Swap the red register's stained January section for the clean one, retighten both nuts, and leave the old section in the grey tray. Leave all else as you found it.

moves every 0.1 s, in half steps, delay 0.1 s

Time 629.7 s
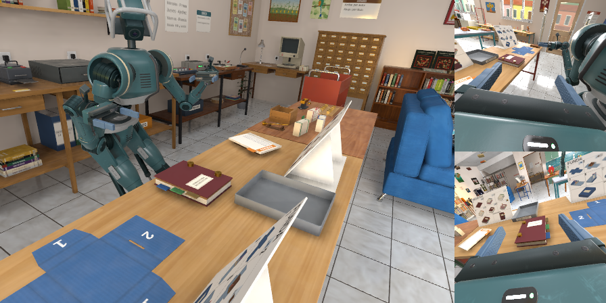C523 R419573467594506465465508407110e354625535 L465557606481507402403511520110e435609691

hold
R500494500 L500494500
R500482500e500482500 L500482500e500482500
R500466500e500464502 L500466500e498464500
R500454500e500456498 L500454500e502454500
R500450500e499456490 L500450500e506454499
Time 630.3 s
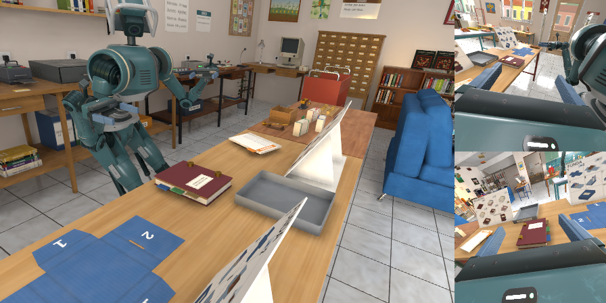C523 R419567467594506465465508407110e354621534 L465551607481507402403511520110e435605691

R500452500e499458494 L500452500e504456500
R500456500e500458498 L500456500e502458500
R500458500e500458500 L500458500e500458500
R500462500e500460504 L500462500e498460500
R500470500e502460514 L500472500e490464499
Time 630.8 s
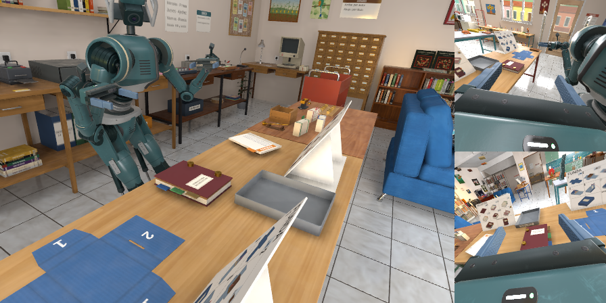C523 R419555467594506465465508407110e354610533 L465538606481507402403511520110e436593691

Re502474514 L500486500e490478499
hold
R500500500
hold
hold
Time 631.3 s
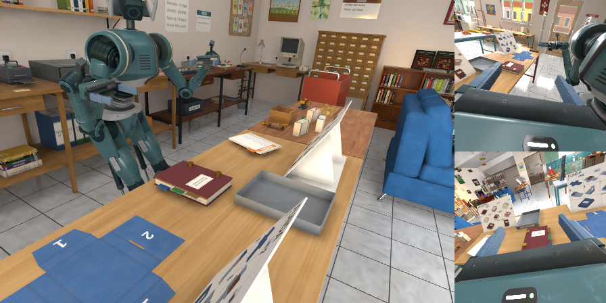C523 R419552467594506465465508407110e354604535 L465536606481507402403511520110e435588691

hold
R500500500 B501498499
B503495498
B505491496
B507487494
B509483491
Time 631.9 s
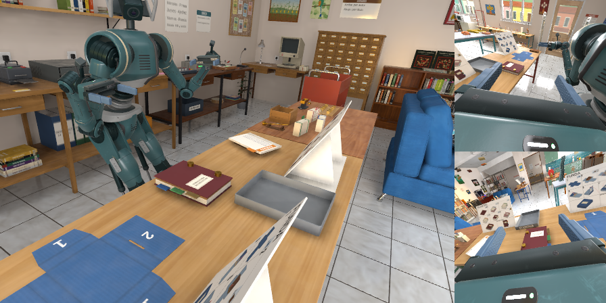C523 R419552465593506465464508407110e355604533 L465536604480507402403511520110e436588688

B511480490
B512477489
B514473487
B515471485
B516469484
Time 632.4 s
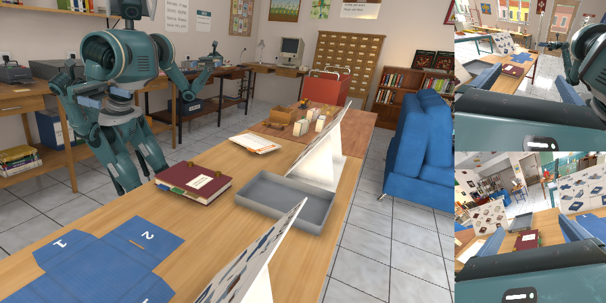C523 R417552451592506461461508408110e355604521 L469536588476507403404511524110e443588673

B517467484
B519464483
B520463482
B520461481
B520461481
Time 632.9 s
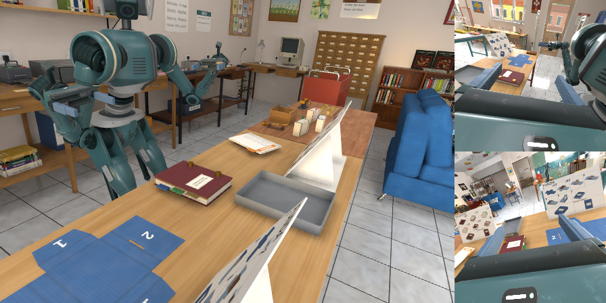C523 R412552428589506455455508411110e355604502 L473536561470507405405511530110e452588648

B520461481
B520462481
B520462482
B519463482
B519464482
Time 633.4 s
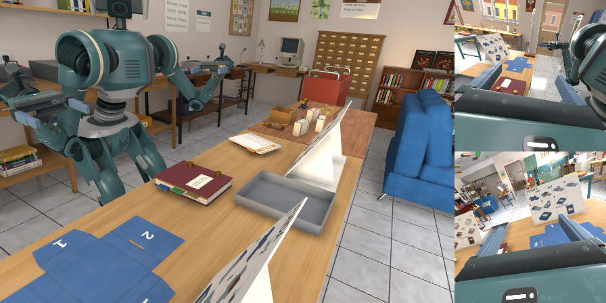C523 R405552402586506449449508415110e353604481 L475536531464507407408511537110e461588619

B518465483
B517468485
B516470485
B514473486
B513475488
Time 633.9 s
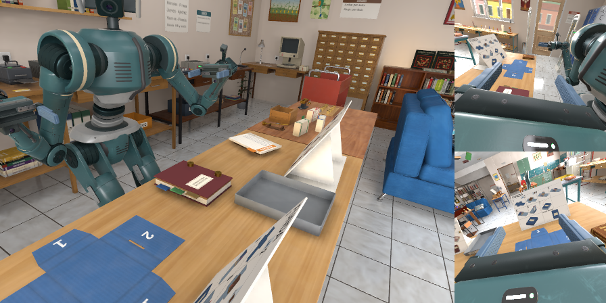C523 R398552381582506444443508418110e351604462 L475536505458507410410511543110e467588594

B511479490
B509482491
B507486493
B506490495
B504494497
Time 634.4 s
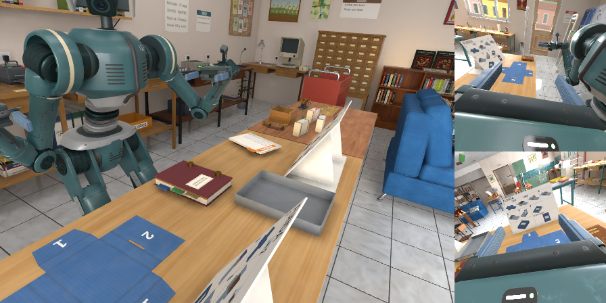C523 R392552368580506441440508420110e349604451 L475536489454507411412511546110e469588579

hold
hold
hold
hold
hold
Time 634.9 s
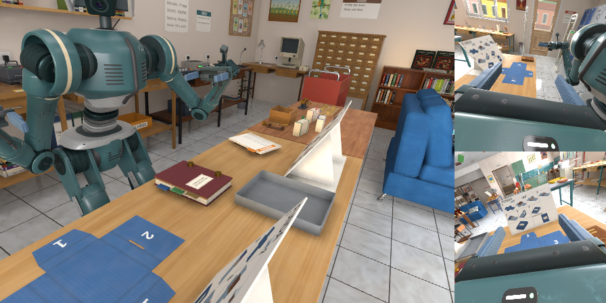C523 R392552367580506440440508420110e348604450 L475536488454507411412511546110e470588577

R510504503504496501500 L498506496501502492500
R523510507508492503460 L495512493502504482460
R540518513515488504460 L492524485504508465460
R557524521521482505460 L489534479504512449460
R575532533529474508460 L486546471506518433460
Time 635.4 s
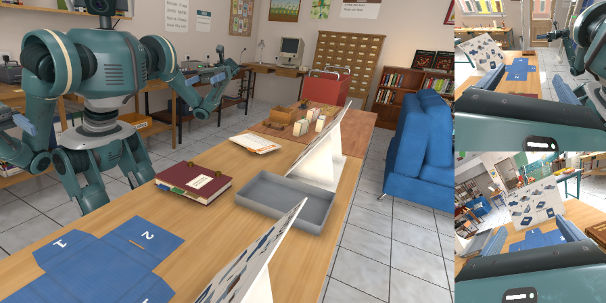C523 R398555369584513447446514417095e348604448 L473540485453517414418527550093e472587575

R584538544533470510460 L486554466506522423460
R586542560538468513460e497494462 L486560466508528416461
R579544571540466515460e501496464 L486562469510534416500
R571544582538468517460 L489562477510542422500
R566544589539470519466 L494564485513548426500
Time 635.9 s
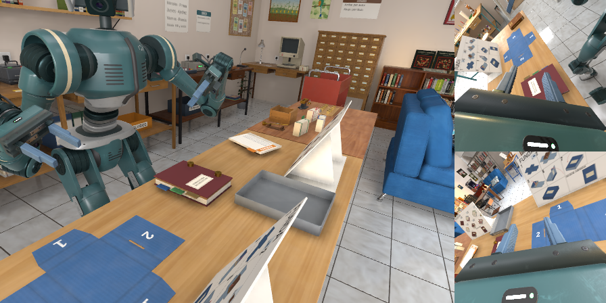C523 R420565384592535481467537413050e346602439 L470555476459556428471567569048e482580568

R562544595539470521500 L497570492515554430500
R558542595539470521500e521500471 L500570498518558433500
R556542594539472523500e531502472 L500570500521564439500e533458474
R558542593539472525500e539502471 L500572502523570443500e540440479
R556540592537472526500e547502472 L503572506526572450500e537436475
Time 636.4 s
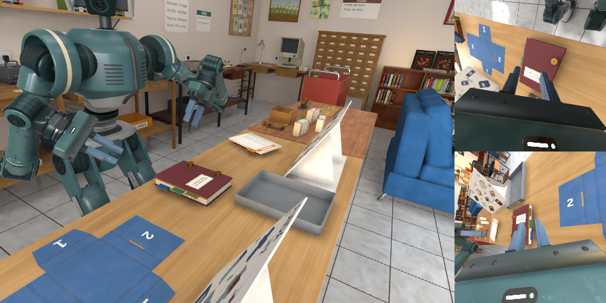C523 R437577409582553521479562424020e350602432 L469574475474587459551549571041e491571559

R556538594536472528500e542498463 L505570505529574454500e531444462
R556538592534474530500e543494456 L505568505528570462500e523452455
R554540590534474530500 L502566504526562468500e519454455
R551542584532476528500 L502560504523550477500e513464460
R545540573527478525500e548496482 L502548502516536484500e504484469
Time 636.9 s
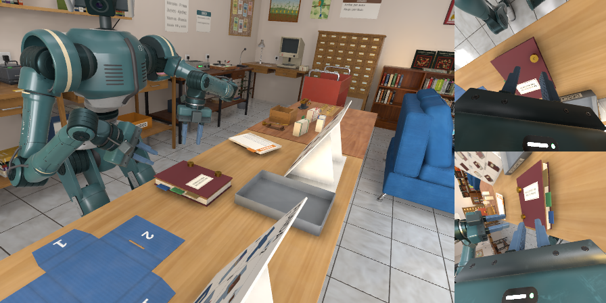C523 R452589434557560557477578442020e362602424 L470593476495600493595507529041e498556549

R535538556521484520500e530492482 L500532502509520491500
R523536539514488514500 L500520500503510496500
R513528523509494507500 L500512500
R507520509
R502512502
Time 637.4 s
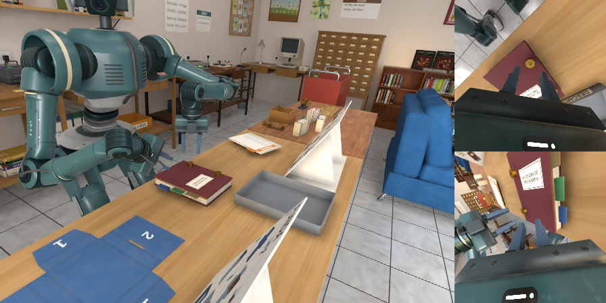C523 R459598446541558571471582450020e371601422 L470600476500600500599500516041e499555545

R500504500500500500500
hold
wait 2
R502504502 L500504500500502500500
R504510503 L500512502500506500495
R507518509 L498524502500510500500
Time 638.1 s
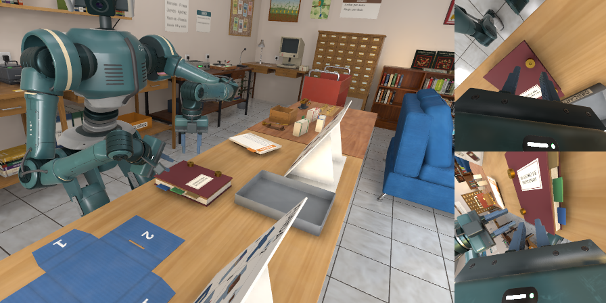C523 R459599446541558571471582450020e370602423 L470600476500600500599500515041e499555545

R510524513 L498532502500514500493
R510528513 L500536502500514500500
R512532513 L500536504500512502500
R509530511 L500532502
R505524507 L500526500500504500500
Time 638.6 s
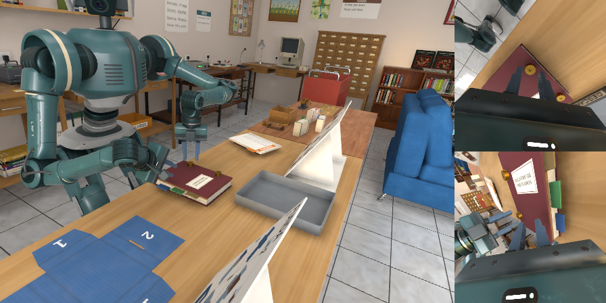C523 R461606449541558571471582450020e370603425 L470608477500600500600500504032e498558546

R502516502 L498516500
R500512500 L498510500
R500508500
R500508500
L502500500
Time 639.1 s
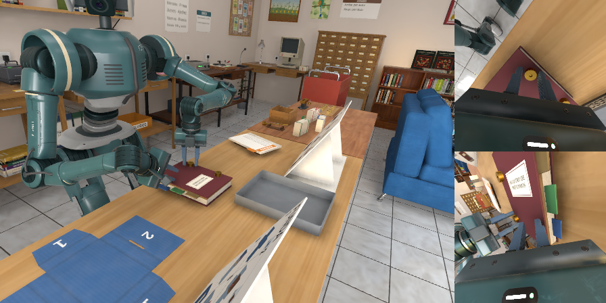C523 R462610450541557571472582450020e369603426 L470613477500600500600500502032e497559547

hold
L502500500500500500487
hold
L500500500
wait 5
L500500500500500500494
hold
hold
L500500500500450500500
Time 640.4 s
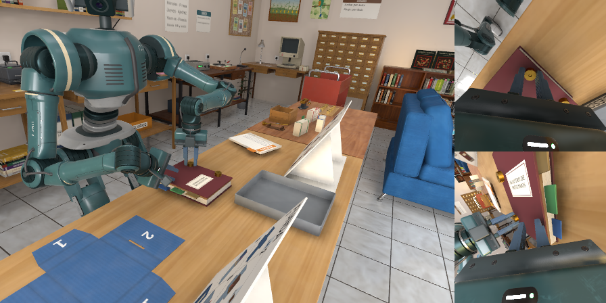C523 R462610450541557571472582450019e369603426 L470613477500600500600500502023e497559547

L500500500500400500500
L500500500500380500500e484532504
L500500500500380500500
L500500500500382500500
L498500500500380500500
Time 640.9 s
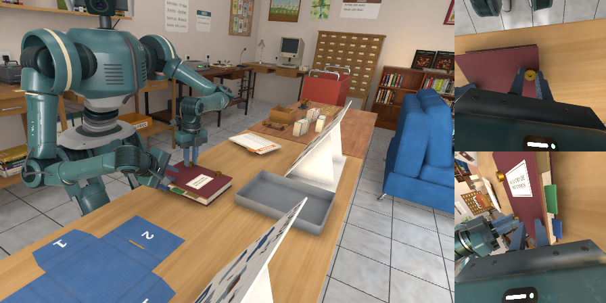C523 R462610450541557571472582450020e369603426 L470613477499600500567501574023e494565548

L500500500500378498500e490520499
L500500500502380498500e494512499
L500500500500380500500e502498500
L500500502500382500500e502496500
L500500502500380500500e502496500
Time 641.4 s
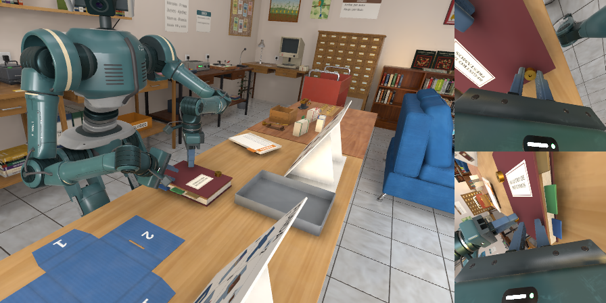C523 R462610450541557571472582450019e369603426 L470613477500600499463501593023e492569548

L498500502500380500500e498502500
L498500502502380500500e498502500
L498500502502380500500e502498500
L498500502502380500500e500500500
L498500502502380500500e500500500
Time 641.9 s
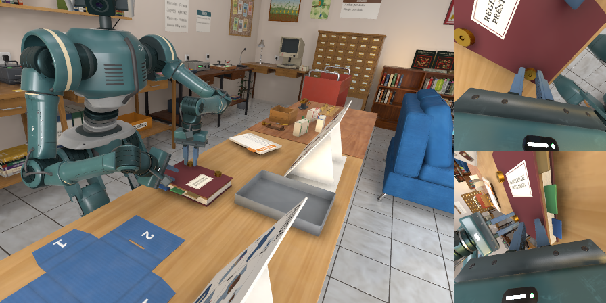C523 R462610450541557571472582450019e369603426 L470613476499600499400499506023e492569548

L498500502502378500500e498502500
L498500502502382498500e502498500
L498500502502380498500e498504498
L498500502502382500500e500500498
L498500502500380500500e500500498
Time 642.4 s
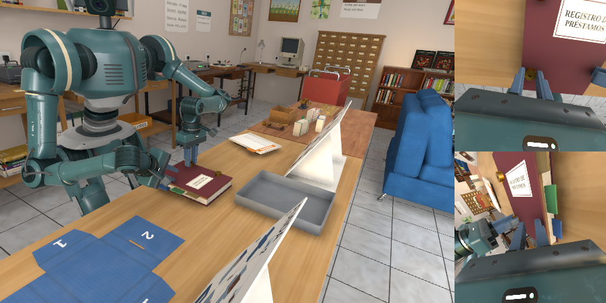C523 R462610450541557571472582450019e369603426 L470612477500600499451499413023e492569548

L498500500500378500500e502496500
L498500500502378500500
L498500500500388500510
L498500500500430502508
L500500500500474502500
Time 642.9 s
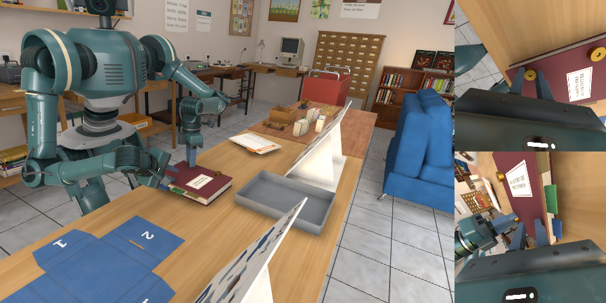C523 R462610450541557571472582450019e369603426 L470612477500600499555499416028e491571548

hold
L500500500500508500500
L500500500500550500500
L502500500500594500500
L502502500500618500500
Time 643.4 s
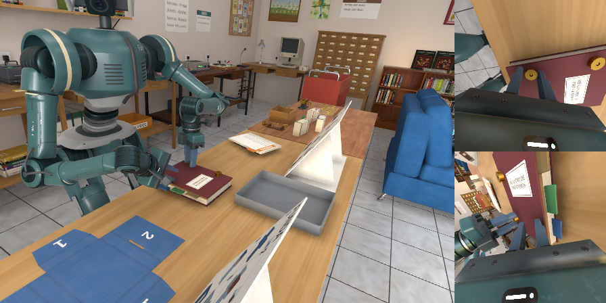C523 R462610450541557571472582450019e369603426 L470612477499600499552500415031e491571548

L502502500500620500500
L500500500500620500500
L500498500500618502500
L502500500500620502500
L502500498500622500500
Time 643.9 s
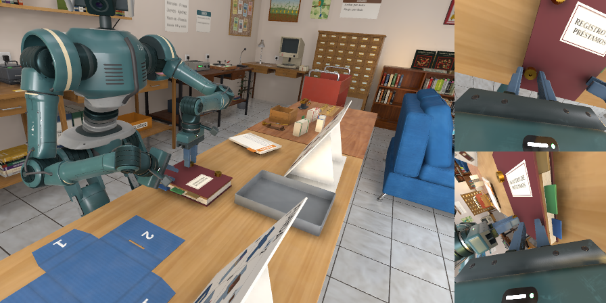C523 R462610450541557571472582450019e369603426 L470612477500600500447499415031e495563547

L500500498500620500500
L500500500500620502500
L502500500500620502500
L502500500500620500500
L500500500500620500500
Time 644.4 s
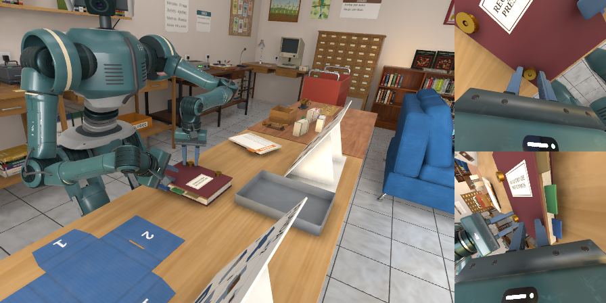C523 R462610450541557571472582450020e369603426 L470612477500600500401500511031e498556546

L500500500500620502500
L502500500500620502500
L502500500500622502500
L502500500500620500500
L502500498500620500500
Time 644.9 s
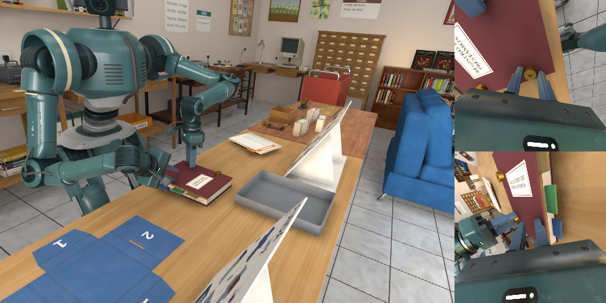C523 R462610450541557571472582450019e369603426 L470612477499600500467500594031e500549545

L500500500500620500500
L500500500500620500500
L500500500502620500500
L502500498502622502500
L502500498500622502500
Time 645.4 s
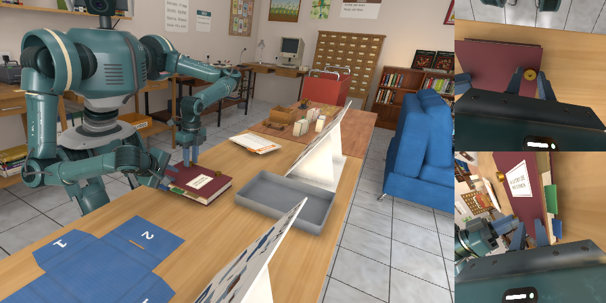C523 R462610450541557571472582450019e369603426 L470612477500600499570501571031e501544544

L500502500500612500489
L500500500500570500500
hold
hold
hold
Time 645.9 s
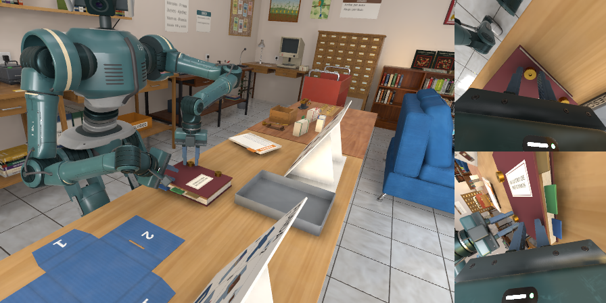C523 R462610450541557571472582450019e369603426 L470612477499600499600501503031e502541543

hold
hold
hold
L502500500500492500495
L502500500500450500500e500500500
L500500500500406500500
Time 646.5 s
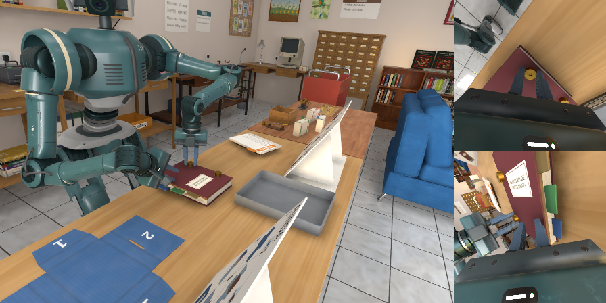C523 R462610450541557571472582450019e369603426 L470612477499600499600501505023e502541543

L500500500500386500500
L500500500500380500500
L500500500500378500500
L500502500500380500500
L500502500500380500500
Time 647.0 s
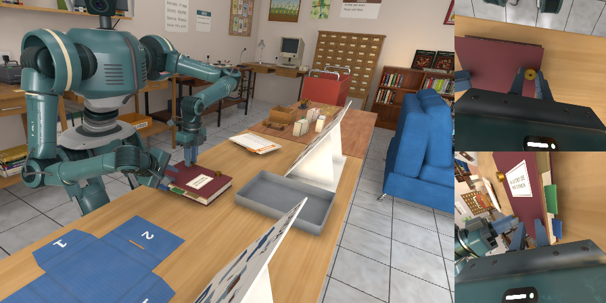C523 R462610450541557571472582450019e369603426 L470612477499600499549501587023e501545544

L500502500500378500500
L500502500500382500500
L500502500500380500500
L498502500500380500500
L500502498500380500500
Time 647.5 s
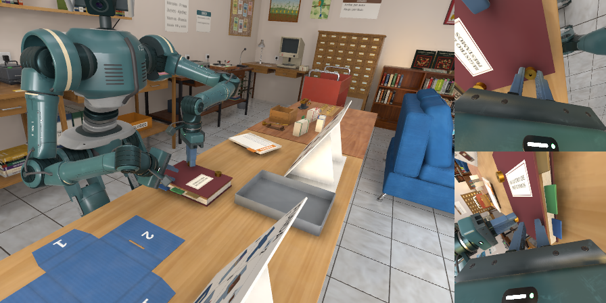C523 R462610450541557571472582450019e369603426 L470612477499600499443500582023e500551546

L500502498500380500500
L500502498500382500500e494518501
L500502498500380500500
L500502498500378500500
L500502498500380500500
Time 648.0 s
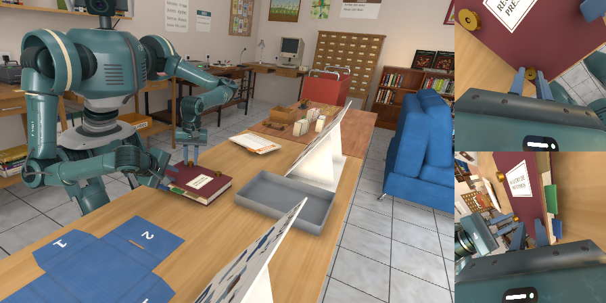C523 R462610450541557571472582450019e369603426 L470612477499600499401499484023e498557547

L500502498500380498500
L500502500500380498500
L500502500500378500500
L500502500500380500500
L500502500500378500500
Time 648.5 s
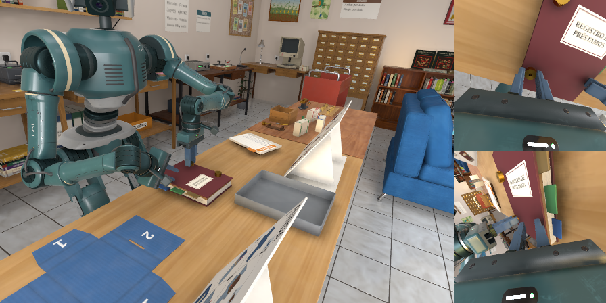C523 R462610450541557571472582450019e369603426 L470612477500600499471499404023e495564548

L500502500502380500500
L500502500502390500500
L500502502500428500500
hold
hold
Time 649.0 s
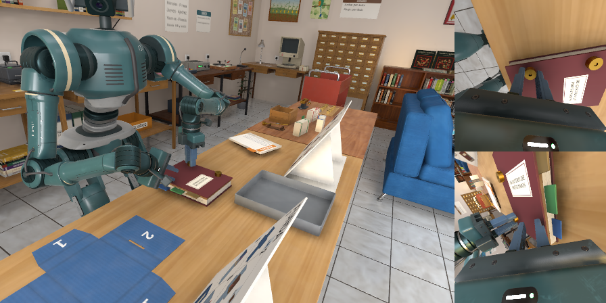C523 R462610450541557571472582450019e369603426 L470612476500600499563499422023e491572548

hold
L500500500500500500500
hold
hold
hold
L500500500500500500500
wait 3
L500500500500500500510
L500500500500500500508
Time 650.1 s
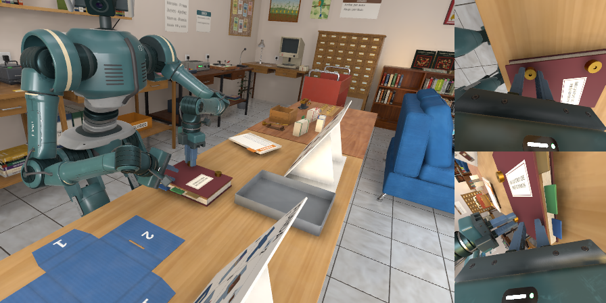C523 R462610450541557571472582450019e369603426 L470612477500600499565499424024e490572548

hold
hold
L502502500500512500500
L500502500500556502500
L500502502500598502500
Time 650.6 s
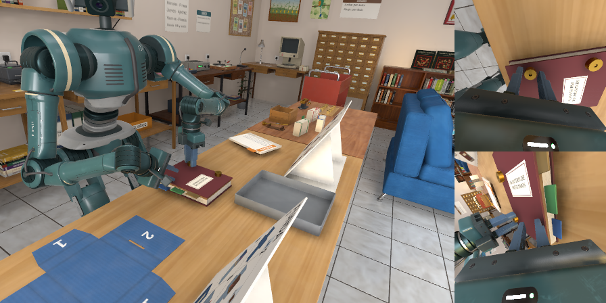C523 R462610450541557571472582450019e369603426 L470612477500600499557499418031e491572548

L502500502500616500500
L500500500500622500500
L500500498500620500500
L500500500500618500500
L502500500500620500500
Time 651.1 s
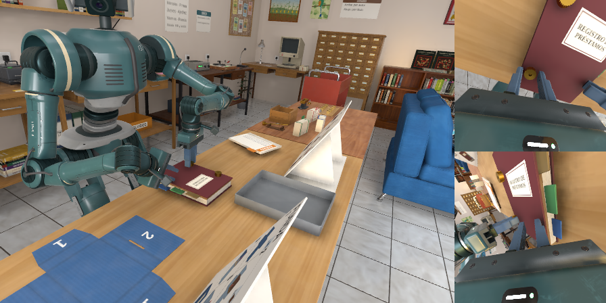C523 R462610450541557571472582450019e369603426 L470612477500600500455500411031e495564547

L502500500500620502500
L502500500500622502500
L500500500500620500500
L500500500500620500500
L502500500500618502500
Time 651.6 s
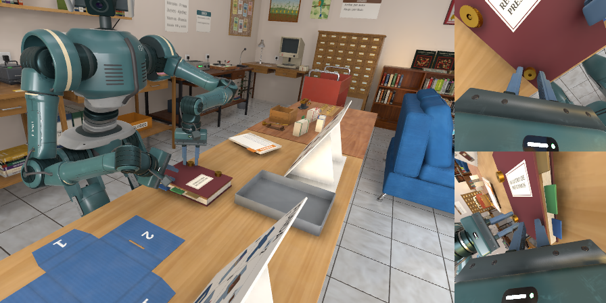C523 R462610450541557571472582450019e369603426 L470612477500600499400500502031e498557546

L502500500500620502500
L502500498500620500500
L500500498500620500500
L500500500500620502500
L500500500500622502500
